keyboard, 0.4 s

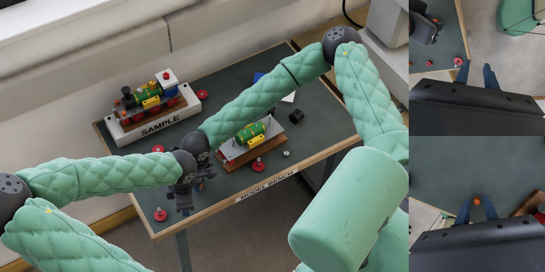R -77 1527 916, 0 100 0, 31 0 95, 30. L -110 1380 752, 0 100 0, 12 1 -99, 31. Base. Camera 1552, -3 81 59, 100 4 0

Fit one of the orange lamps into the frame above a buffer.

R> f5
